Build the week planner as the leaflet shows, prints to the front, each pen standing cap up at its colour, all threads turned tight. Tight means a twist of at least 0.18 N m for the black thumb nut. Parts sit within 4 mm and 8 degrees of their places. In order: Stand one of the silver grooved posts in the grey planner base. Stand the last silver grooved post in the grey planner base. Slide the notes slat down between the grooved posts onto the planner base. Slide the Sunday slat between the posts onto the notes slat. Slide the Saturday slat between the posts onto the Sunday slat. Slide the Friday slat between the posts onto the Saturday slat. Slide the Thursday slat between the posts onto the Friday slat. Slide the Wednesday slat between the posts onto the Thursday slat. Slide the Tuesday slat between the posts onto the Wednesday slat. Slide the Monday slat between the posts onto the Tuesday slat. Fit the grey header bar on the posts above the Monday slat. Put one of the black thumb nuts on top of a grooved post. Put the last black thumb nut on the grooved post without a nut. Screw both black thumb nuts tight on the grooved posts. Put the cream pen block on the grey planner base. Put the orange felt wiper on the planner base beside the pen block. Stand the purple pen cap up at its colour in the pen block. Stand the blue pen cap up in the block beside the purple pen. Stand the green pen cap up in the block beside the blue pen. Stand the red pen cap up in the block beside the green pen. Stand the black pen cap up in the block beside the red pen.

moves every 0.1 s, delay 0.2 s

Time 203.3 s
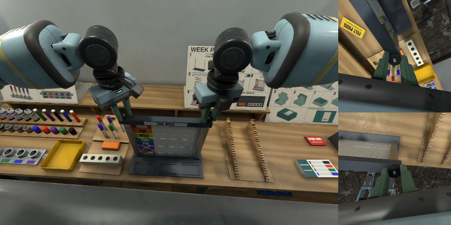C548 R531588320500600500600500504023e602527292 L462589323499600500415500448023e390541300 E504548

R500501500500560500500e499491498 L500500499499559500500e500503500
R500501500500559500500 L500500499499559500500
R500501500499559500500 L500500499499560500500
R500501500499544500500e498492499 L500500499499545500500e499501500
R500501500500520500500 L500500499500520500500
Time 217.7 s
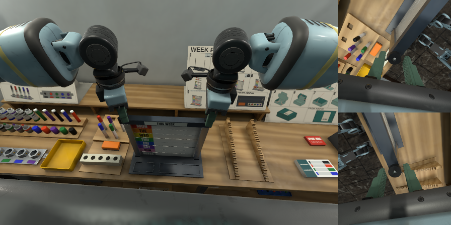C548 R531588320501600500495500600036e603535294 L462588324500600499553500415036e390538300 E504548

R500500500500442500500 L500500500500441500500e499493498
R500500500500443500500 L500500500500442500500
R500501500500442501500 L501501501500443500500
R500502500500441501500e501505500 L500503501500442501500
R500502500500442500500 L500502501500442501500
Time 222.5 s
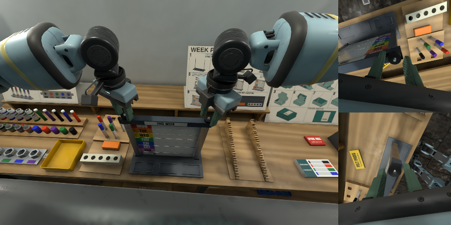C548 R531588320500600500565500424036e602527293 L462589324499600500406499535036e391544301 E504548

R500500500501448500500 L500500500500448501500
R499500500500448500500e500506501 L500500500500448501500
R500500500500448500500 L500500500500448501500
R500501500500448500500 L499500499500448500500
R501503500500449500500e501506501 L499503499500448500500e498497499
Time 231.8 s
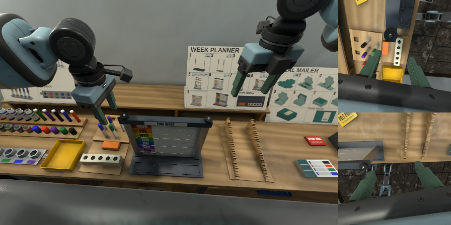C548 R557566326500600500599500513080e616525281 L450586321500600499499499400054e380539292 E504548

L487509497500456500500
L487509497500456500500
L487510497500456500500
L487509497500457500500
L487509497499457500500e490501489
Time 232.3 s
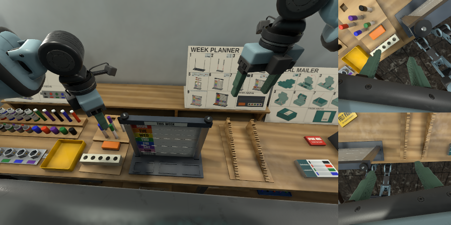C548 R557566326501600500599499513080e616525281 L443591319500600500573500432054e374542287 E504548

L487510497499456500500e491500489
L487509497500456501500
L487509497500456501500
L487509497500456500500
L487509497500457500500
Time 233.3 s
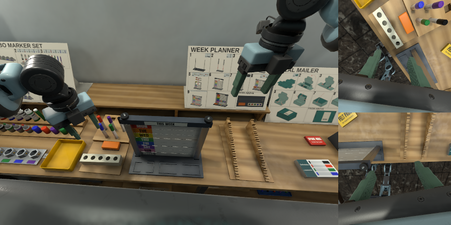C548 R557566327501600500599499513080e616525282 L429602316500600500562499579054e365545274 E504548

L488543498500462500500
L491554498500472500500
L495561499500482500500e502517502
L498558499500491500500e505516507
L500549500e506515508
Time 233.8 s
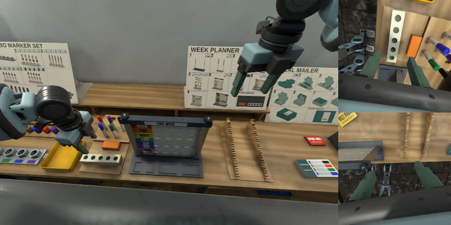C548 R557566327501600500599499513080e616525282 L424627315500600500506500600054e363554271 E504548

L500535500501500500500
L500520500
L500510499
hold
hold
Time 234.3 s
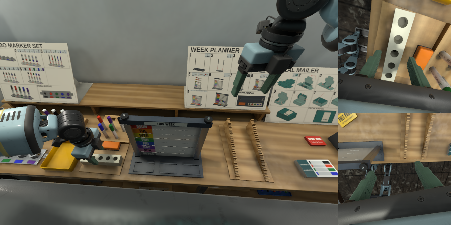C548 R557566326501600500599499513080e616525282 L423644315500600500503500600054e366559274 E504548

hold
L500511500
L500522500
L500523500
L500518500
L500510500
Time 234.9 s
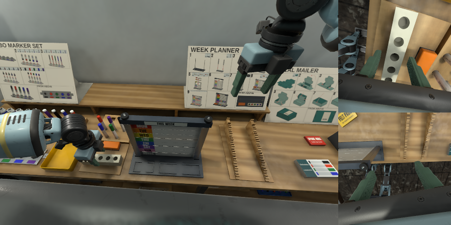C548 R557566326501600500599499513080e616525282 L423650314500600500503500600054e367562275 E504548

L500503500
hold
L500500500500500501460
L500500500500500501460
L500500500500500500460
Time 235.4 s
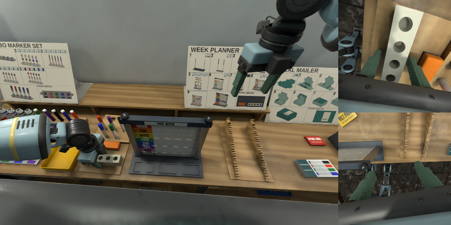C548 R557566326501600500599499513080e616525282 L423654315500600500503500600053e368563276 E504548

L500499500500500500490
L500500500500500500490
L501500500500500500490
hold
hold
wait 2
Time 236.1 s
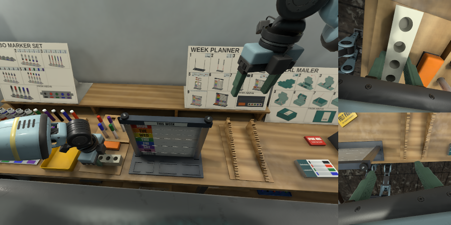C548 R557566326501600500599499513080e616525281 L424654314499600500503500600035e368564276 E504548

hold
L500493500
L500487500500502499500
L499483501500507499500
L499481500500513500500
L500476500500519500500e497487498
L501473500500522500500e496485498
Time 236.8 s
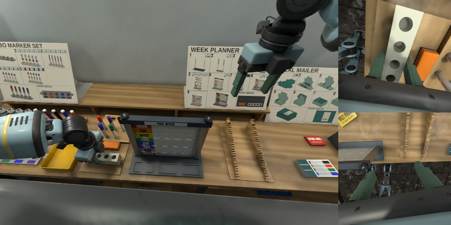C548 R557566326501600500599499513080e616525282 L423647315500600501514499599035e366561274 E504548

L501476500500519500500
L500483499500514500500
L500490500500508500500
hold
hold
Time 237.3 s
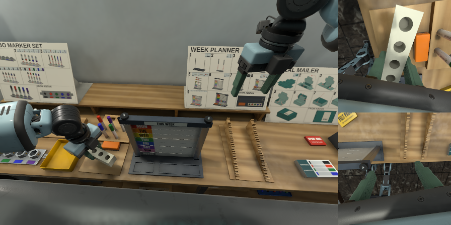C548 R556566326501600500599499513080e616525281 L424636314500600501543499590035e364556273 E504548

hold
hold
B497496506
B493488517
B489479528
B486473536
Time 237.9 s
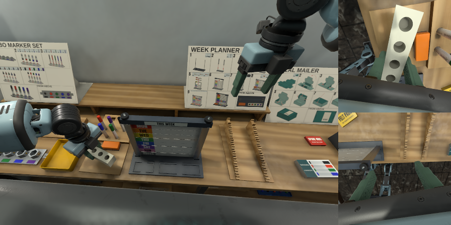C548 R557566326501600500599499513080e617525281 L424636314501600500543499590035e366556270 E504548

B484470540
B483469541
B484472539
B487477533
L499500501 B491484523
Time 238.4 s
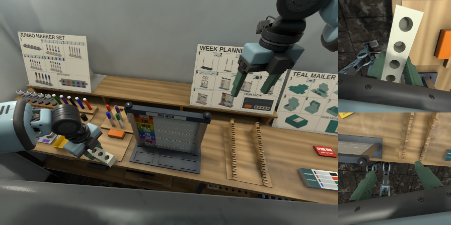C548 R556566326501600500599499513080e617525282 L424636314500600501543499590035e365556270 E504548

B496492511
hold
hold
hold
hold
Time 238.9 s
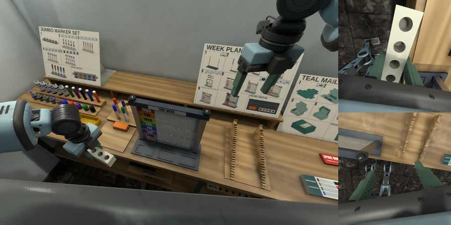C548 R556566326501600500599499513080e616525281 L423636314500600501543499590035e364556273 E504548

hold
hold
hold
L506500500500507500500
L515500498500516500500
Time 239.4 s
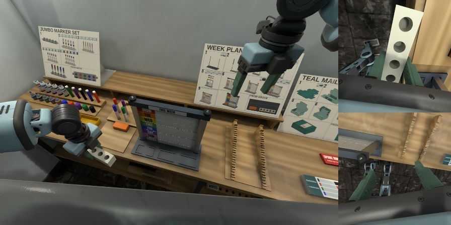C548 R556566326501600500599499513080e616525281 L423636314500600501543499590035e364556273 E504548

L526501497500526501500
L535502497499535501500
L540502497499541501500e524502531
L541501497500544500500e527501531
L541501497500544500500e530501531
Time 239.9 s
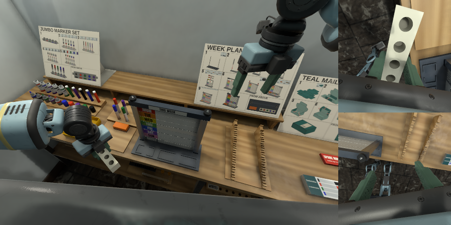C548 R557566326501600500599499513080e616525281 L436637313499600500578501563035e373557284 E504548

L541502496499543501500e533502530
L541501497500543501500e535501529
L542502497500544500500e537500526
L542503496500544500500e538501524
L542501497501543500500e540499522
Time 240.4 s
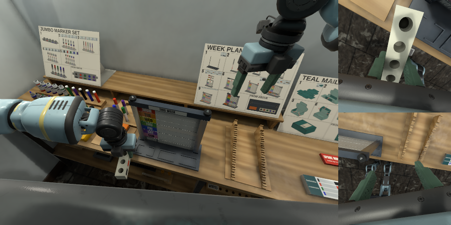C548 R556566326501600500599499513080e616525281 L459638312498600501599502484035e391558300 E504548

L541503497501543501500e541500520
L541501498501544500500e541499517
L542500497501544500500e541497514
L542502496501544500500e542498511
L542502497501543500500e541498509
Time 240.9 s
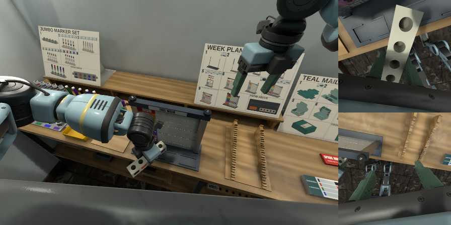C548 R556566326501600500599499513080e616525281 L482639310499600503555504416035e413557310 E504548

L540503498501542500500e539499506
L535507504500535500500e533502504
L529510511500525499500
L519515515500515499500
L512516518501508499500
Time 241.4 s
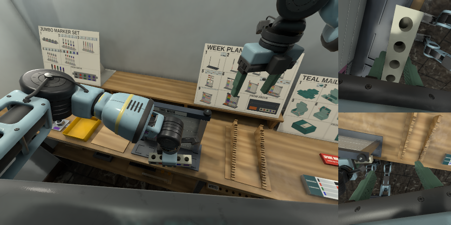C548 R556566326501600500599499513080e616525282 L503642311501600505484505401035e433558313 E504548

L506515514
L502512506
L500507502
hold
hold
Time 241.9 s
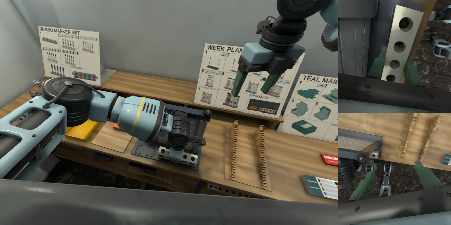C548 R556566326501600500599499513080e616525281 L508650316502600505474505404035e437563313 E504548

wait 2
L500501502500500501500
L500502502
L500504501
L500505500
L500505499
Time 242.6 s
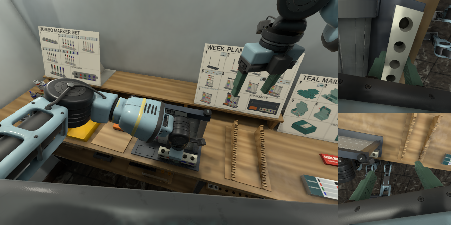C548 R556566326501600500599499513080e616525281 L508650317502600505474505404035e437563312 E504548

L500499500
L500499500
hold
hold
hold
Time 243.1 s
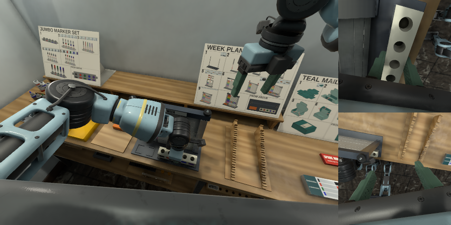C548 R556566326501600500599499513080e616525281 L508651317501600505474505404035e437564312 E504548

hold
L501497500
L501494500
L500495500
hold
hold
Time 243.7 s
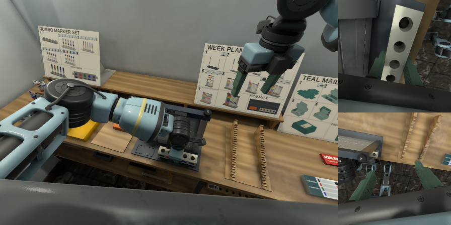C548 R556566326501600500599499513080e616525281 L508650317502600505474505404035e437563313 E504548

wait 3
L500501500500500499500
L500502500
L500503500
L500504500
L500504499
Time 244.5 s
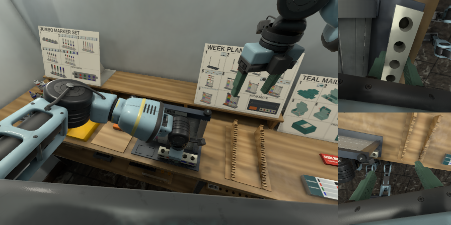C548 R557566326501600500599499513080e616525281 L508650317503600505474505404035e437564312 E504548

L500504500
L500504500
L500503500
hold
L500500500
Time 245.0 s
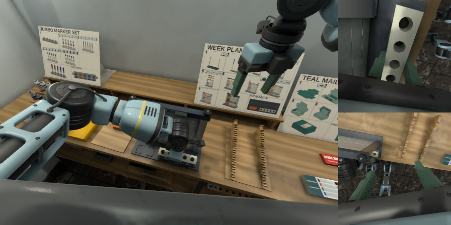C548 R557566326501600500599499513080e616525281 L508652317502600505474505404035e437565312 E504548

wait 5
L500500500500500500513
hold
hold
hold
L500496500
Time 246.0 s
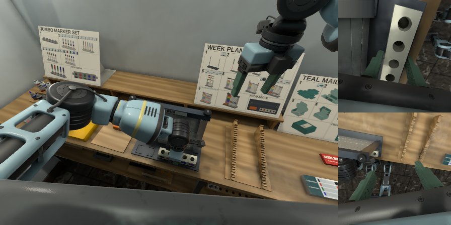C548 R556566326501600500599499513080e616525281 L508652317502600505474505404048e437565312 E504548

L500487500
L499479497
L496478491
L491480486499498500540
L483482485499494500540
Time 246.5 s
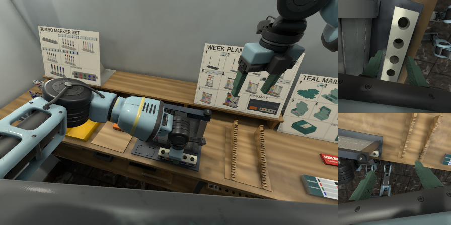C548 R556566326501600500599499513080e616525281 L508646316503600505474506404048e435561313 E504548

L473486491499489499540
L463491501499484498529
L453496509499479498500e451494492
L446499514499475497500e446494487
L442499517499472497500
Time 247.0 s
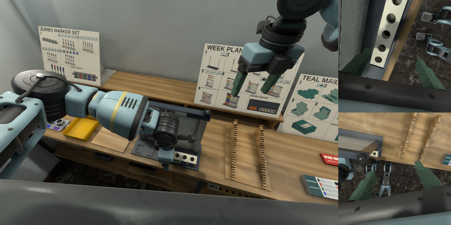C548 R556566326501600500599500513080e616525281 L493638313504600505494505400098e417556311 E504548

L441499518499472497500
L442499520500472497500
L444500524500471497500
L448499531501470497500e465496475
L454499540501469497500e477495482
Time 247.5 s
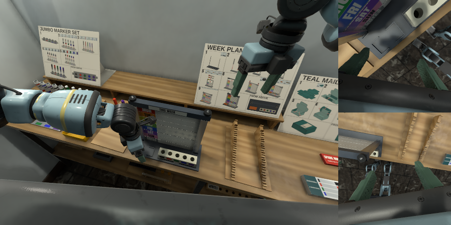C548 R556566326501600500599499513080e616525281 L462638322507600507545503411098e387555298 E504548

L461498547501469497500
L468499553502470498500
L474500553502473498500
L482501547502478498500
L487506537502483499500e513503510
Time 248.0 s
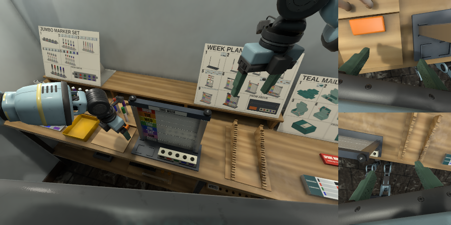C548 R557566326501600500599499513080e616525281 L440637346507599513587500450098e382555294 E504548

L493514524502489500500
L496519514502494500500
L499519505
L500513501
hold
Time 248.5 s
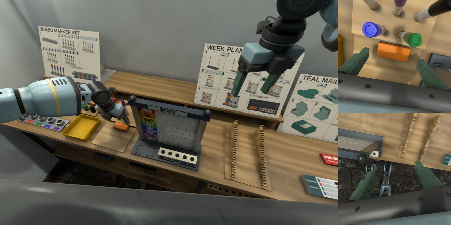C548 R556566326501600500599499513080e616525281 L434644361505599516596500472098e387559297 E504548

hold
L501500500
hold
L500505500
L500514499
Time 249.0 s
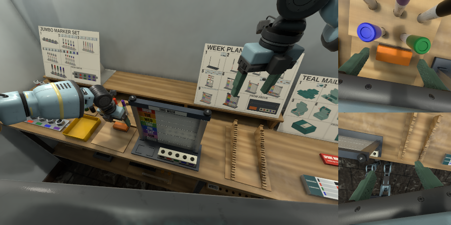C548 R556566326501600500599499513080e616525281 L434646361505598517596500472098e388560298 E504548

L500520499500499501500
L500519500
L501513500500500500500
hold
L500501500
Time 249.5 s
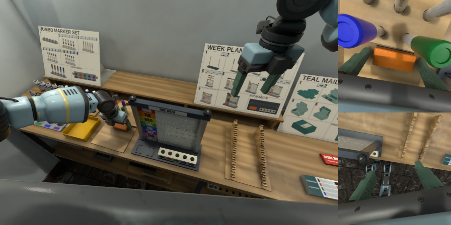C548 R556566326501600500599499513080e616525281 L434655361504599517596500472098e390565298 E504548

L500499500500500500460
L500500500500500500460
L500500500500500500460
L500500500500500500460
L500500500500500500490
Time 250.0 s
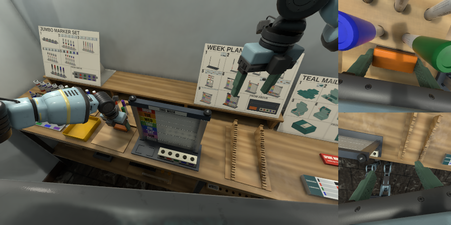C548 R557566326501600500599499513080e616525281 L434655361504598517596500472079e390565298 E504548

L500500500500500500490
L500500500500500500490
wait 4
L500489499
L501478496
L504476487e489483496
L508481475
L513488459
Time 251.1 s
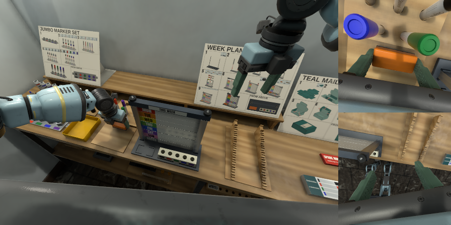C548 R556566326501600500599499513080e616525281 L435648358505598517596500472079e387560297 E504548

L519493446499499500500
L524496441
L530496444e497500498
L541496454e512503510
L549497467499499500500e526507520
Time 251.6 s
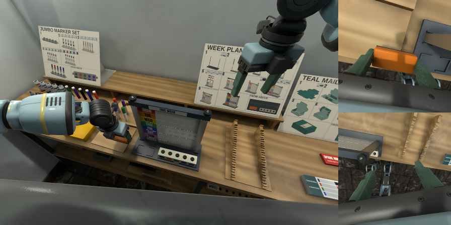C548 R557566326501600500599499513080e616525281 L446643331504598517596500473079e381558292 E504548

L547501484e533509522
L538508498e532510520
L526514509
L516518515
L508515513
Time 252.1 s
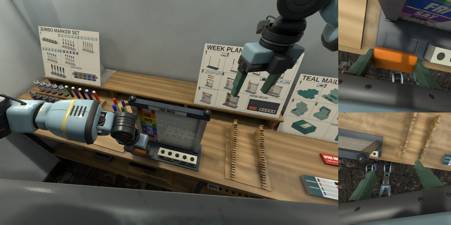C548 R556566326501600500599499513080e616525281 L468645324504599516597500474079e396563302 E504548

L503512506
L500506502
hold
hold
L500501500
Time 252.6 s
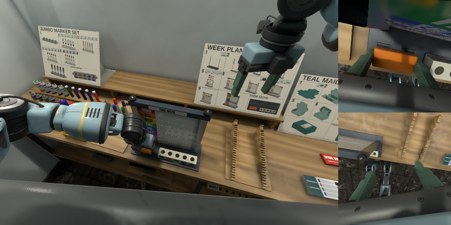C548 R556566326501600500599499513080e616525281 L470650328504599516597500474079e399566303 E504548

L500502501501500500500
L500502501
L500504500
L500505500
L500506500
L500504500
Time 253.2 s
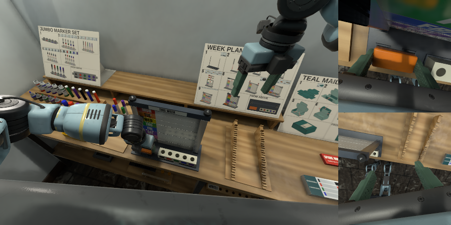C548 R556566326501600500599499513080e616525281 L470652328504598517597500474079e399567303 E504548

hold
hold
L500500500500500500513
hold
hold
hold
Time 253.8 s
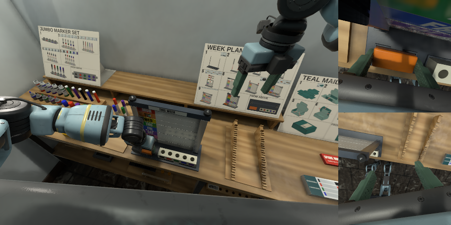C548 R556566326501600500599499513080e616525281 L470653328504598517597500474087e399568303 E504548

L500499500
L500491499
L499481497
L495476490e489485497
L488476483500500500460e483484494
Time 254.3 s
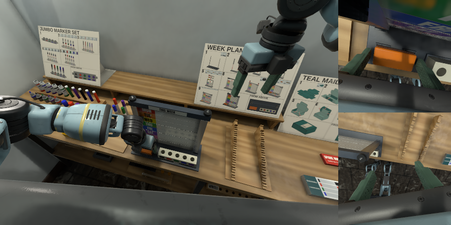C548 R556566326501600500599499513080e616525281 L470649327505598517597500474092e398566303 E504548

L477476487500500500460e474483488
L466477496499500500460e467483482
L458477513499500500460e465481477
L455478527499501500472e469482478
L463477542500501500500e483483487
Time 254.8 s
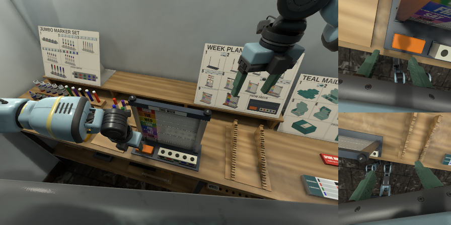C548 R556566326501600500599499513080e616525281 L456636325505598517597500474046e384557295 E504548

L475478552e498487499
L484477560e511489510
L489479562500501500500e518492516
L491479563e524494520
L492477563e529495521
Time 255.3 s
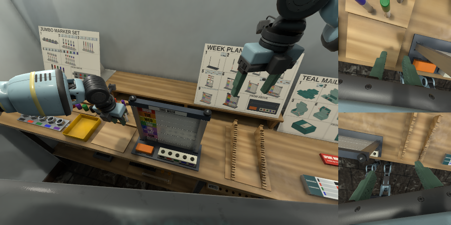C548 R557566326501600500599499513080e616525281 L442625353505599516596499473032e383550295 E504548

L492481557500501501500e531497520
L494486549e531499518
L495500535
L497511522
L498517510
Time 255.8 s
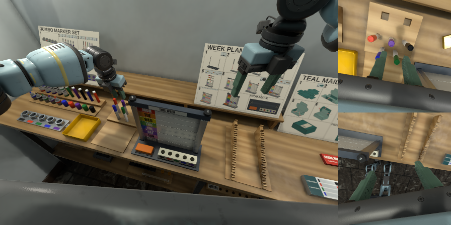C548 R556566326501600500599499513080e616525281 L438617380505599515596499471032e399549305 E504548

L499516503
L500510501501500500500
L500504500
hold
hold
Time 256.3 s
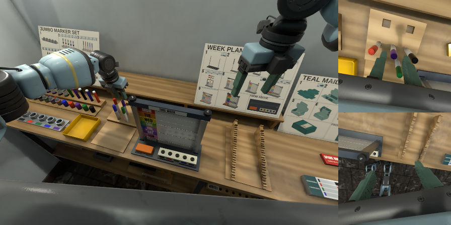C548 R556566326501600500599499513080e616525281 L437623383505599516596500471032e402553307 E504548

L500512500
L500523500501500501500
L500525499
L500519500
L500511500
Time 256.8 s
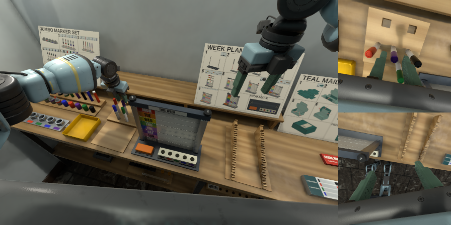C548 R556566326501600500599499513080e616525281 L437630383504598517596501471032e403557307 E504548

L500503500
hold
L500500500500500500468
hold
hold
